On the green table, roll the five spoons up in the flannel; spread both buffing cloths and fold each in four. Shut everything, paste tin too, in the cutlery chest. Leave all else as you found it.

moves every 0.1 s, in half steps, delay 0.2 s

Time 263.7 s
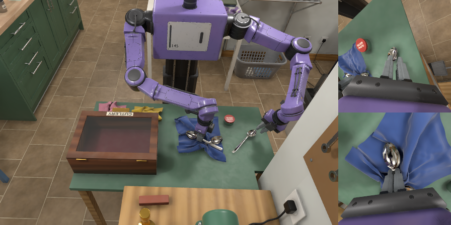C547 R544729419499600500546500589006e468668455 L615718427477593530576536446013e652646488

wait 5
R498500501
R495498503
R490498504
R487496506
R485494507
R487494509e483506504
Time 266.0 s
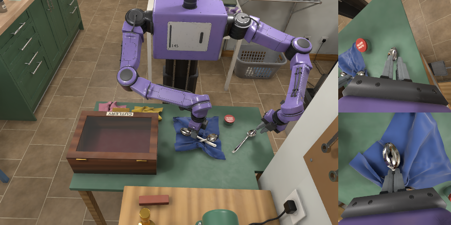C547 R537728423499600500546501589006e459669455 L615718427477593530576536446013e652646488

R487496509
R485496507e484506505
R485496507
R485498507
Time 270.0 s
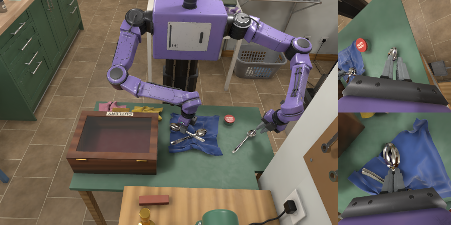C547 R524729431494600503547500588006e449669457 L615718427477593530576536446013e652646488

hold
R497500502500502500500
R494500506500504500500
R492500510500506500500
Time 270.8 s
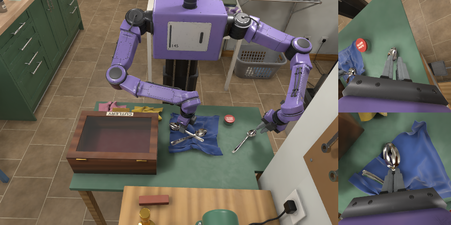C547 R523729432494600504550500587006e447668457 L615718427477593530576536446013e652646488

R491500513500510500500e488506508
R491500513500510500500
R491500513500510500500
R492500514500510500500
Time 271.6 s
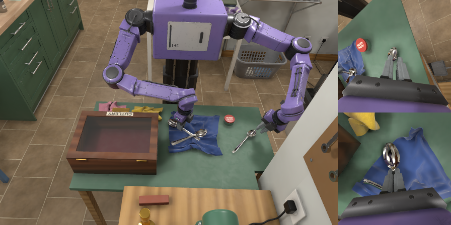C547 R520729436494600504559500581006e443669459 L615718427477593530576536446013e652646488

R492500514500510500500
R494500516500510500500
R492500514500510500500
R494500513502508499500
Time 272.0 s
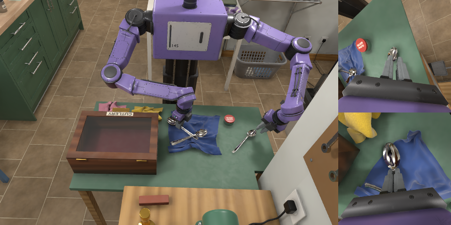C547 R519729439495600504563500577006e441668459 L615718427477593530576536446013e652646488

R495500515502508499500
R495500515500508500500
R494500516500508500500e493504504
R494498516500508500500e492504505
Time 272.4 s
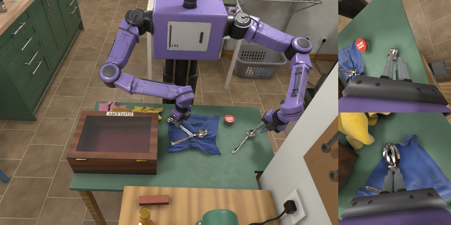C547 R518729441495600505567500574006e440668459 L615718427477593530576536446013e652646488

R494500516500508500500e494506506
R495500515500508500500
R495500515500508500500
R496498517500508500500
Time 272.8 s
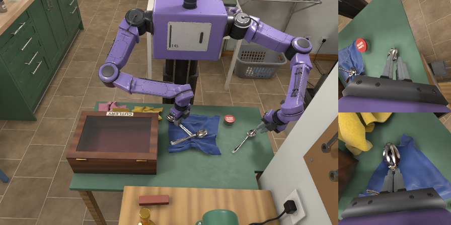C547 R517729443495600505570500571006e438669460 L615718427477593530576536446013e652646488

R496498517500508500500
R496498517500508500500
R496500517500508500500
R495500515501508502500
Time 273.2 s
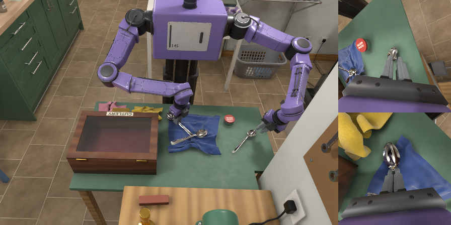C547 R517729446495600505573500568006e437669461 L615718427477593530576536446013e652646488

R497500514501508502500
R498498515
R498498515500506500500
R496498517500508500500
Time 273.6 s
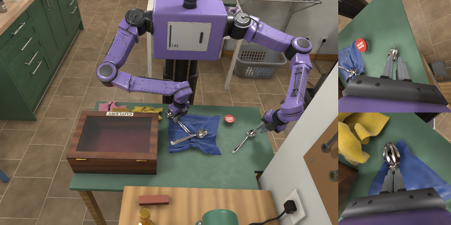C547 R516729448495600505576500565006e436668461 L615718427477593530576536446013e652646488

R498498515500508500500e493506507
R498500515500508500500e494506506
hold
R500500507
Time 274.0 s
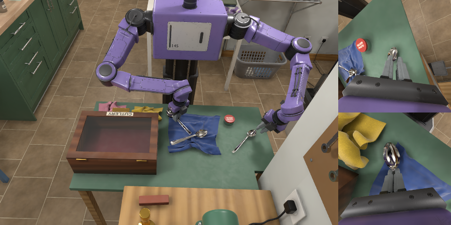C547 R516729451495600505579500562006e436669462 L615718427477593530576536446013e652646488

hold
hold
hold
R499494503502496499500 L488494500497502499500
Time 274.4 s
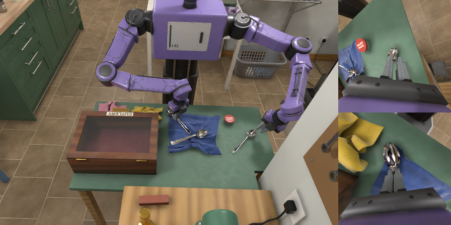C547 R516729452495600506580500560006e435669462 L615718427477593530576536446013e652646488

R502490506502492499500 L476486499494506499503
R505482508500484500500 L457476496489512498500
R508478512500480500500 L442468494485516495500
R511474517500474500500 L429464493482518495500
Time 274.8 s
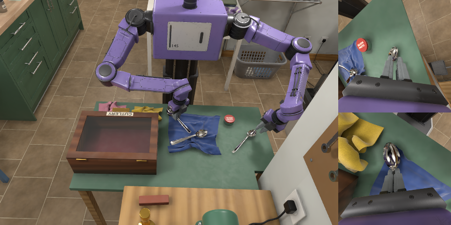C547 R516728452496600506578500562006e435668461 L613717427478593529576535445016e652645488

R510474520500472500500e509494492 L422464493481520493500
R513476520500472500500e512496492 L417466493480520494500
R514478522500472500500e513500494 L417470493480522494503
R514484522500472500500 L416476494480522494500
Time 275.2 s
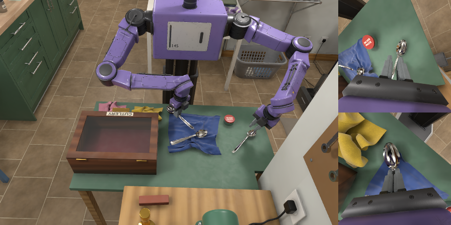C547 R517724455495600505569500572006e437667460 L602711426484596522571527434016e651644486

R514488522500470500500 L416482494481522496500e480508468
R515492524500468500500 L414488495482520495500e473510461
R517496527500466500500 L412494497487518494500e467514455
R518500529500466500500 L412498497490516495500
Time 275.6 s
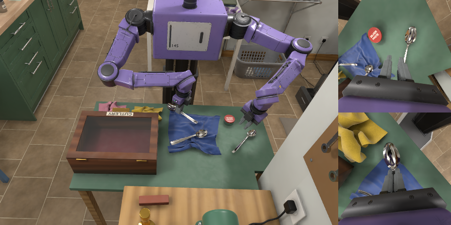C547 R520722458494600504557500582006e439667459 L589708425489599513563517424019e648644481

R519502533500466500500 L411502498491516494503
R520504535500464500500 L411502498491516494500
R521504536500464500500 L409502499491516494500
R523506535500464500500e526516500 L409502499491516494500e445510447
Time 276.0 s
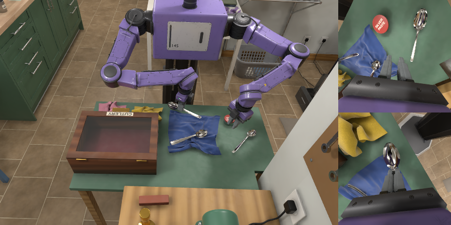C547 R523722463494600503541500591006e443668458 L575707424494599508556510418022e642646472

R521506534500464500500e525518503 L409502499491516494500e441512445
R520508528502464499500 L411504498491514494500e437510450
R517510523500464500500 L411506498492514495500e434508452
R514514517500470500500 L413512498493514497500e434508456
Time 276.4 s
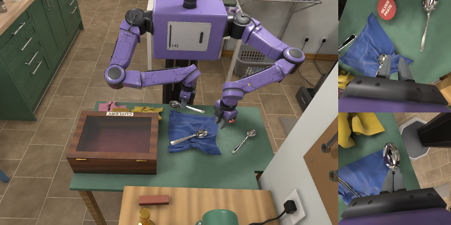C547 R526723468493600502522500598006e447670458 L561708424498600504549504413022e632647464

R511518514500478500500 L416518499494514499500e433516462
R509524511500484500500 L422524500497512499500e437520469
R507526507500488500500 L429528500498510501500
R506524506 L443528500500508500500
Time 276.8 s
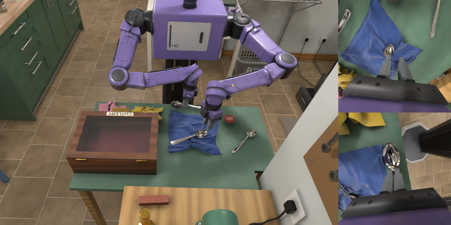C547 R528725471493600501506500600006e449673459 L547710423500600500542500409022e622649457

R502520503500494500500 L457524499498506501500
R501512502 L474514500
R501506502 L487508501
L496502500500502500500
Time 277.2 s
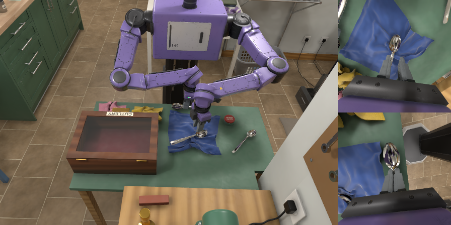C547 R529729472493600500501500600006e450675460 L538714423500600500538500408022e615651454

hold
hold
hold
R500502500499500498516
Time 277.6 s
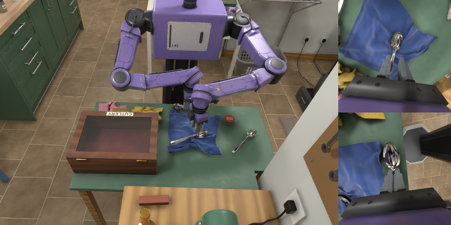C547 R529729472492600500500500600006e450675460 L537715423500600500537500407022e614651454

hold
hold
L500500500
hold
